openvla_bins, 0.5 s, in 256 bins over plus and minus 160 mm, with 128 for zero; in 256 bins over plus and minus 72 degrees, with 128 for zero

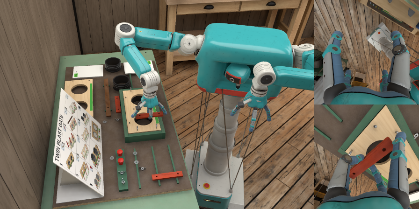R -37 50 1462, -3 75 66, -17 -66 74, 21, tips 0 -17 123, 82 0 120, 0 18 123, -79 0 120. L 381 48 1222, -2 74 67, -98 -14 13, 126, tips 0 73 123, 73 0 123, 0 -73 123, -73 0 123. Base. Camera 1135, 2 -75 -67

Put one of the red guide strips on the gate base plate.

105 89 188 128 128 128 13 128 128 128 128 128 128 128 128 128 128 128 128 128 128 128 128 128 128 255 128 128 128 128 128 128 128 128 128 128 128 128 128 128 128
